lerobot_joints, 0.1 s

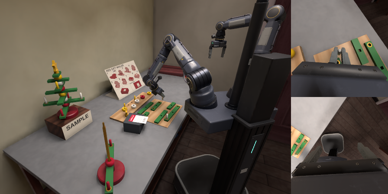R joints -10 11 9 98 -21 79 24, 407 -180 376, 0 0 -100, 0 -100 0, 110. L joints -3 60 -54 106 78 71 13, 423 265 78, 20 -64 -74, -96 -29 -1, 11. Torso joints 576. Base. Camera -653 719 656, 86 -24 -45, -28 -96 -1
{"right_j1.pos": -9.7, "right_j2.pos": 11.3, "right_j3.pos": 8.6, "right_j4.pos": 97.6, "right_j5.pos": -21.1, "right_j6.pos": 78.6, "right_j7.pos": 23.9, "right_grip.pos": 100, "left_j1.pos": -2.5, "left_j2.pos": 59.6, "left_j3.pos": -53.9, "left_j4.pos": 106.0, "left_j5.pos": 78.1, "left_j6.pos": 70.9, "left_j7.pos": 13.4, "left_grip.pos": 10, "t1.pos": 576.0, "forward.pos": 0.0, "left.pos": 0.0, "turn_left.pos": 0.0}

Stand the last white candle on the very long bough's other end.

{"right_j1.pos": -9.7, "right_j2.pos": 11.4, "right_j3.pos": 8.6, "right_j4.pos": 97.6, "right_j5.pos": -21.1, "right_j6.pos": 78.5, "right_j7.pos": 23.9, "right_grip.pos": 100, "left_j1.pos": -5.0, "left_j2.pos": 58.7, "left_j3.pos": -52.5, "left_j4.pos": 113.9, "left_j5.pos": 77.2, "left_j6.pos": 68.2, "left_j7.pos": 6.2, "left_grip.pos": 0, "t1.pos": 576.0, "forward.pos": -0.1, "left.pos": 0.1, "turn_left.pos": 0.0}
